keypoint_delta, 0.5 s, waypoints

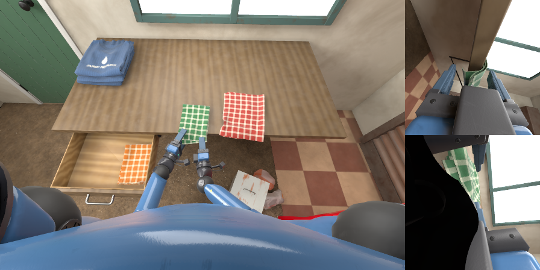R -3 791 394, -7 9 99, 0 -100 9, 10. L -94 810 429, 42 9 90, 1 -100 9, 76. Base. Camera 1595, 0 88 47, 100 0 0

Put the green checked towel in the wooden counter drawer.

R500500500500495501500504500 L501493499499518499499482502
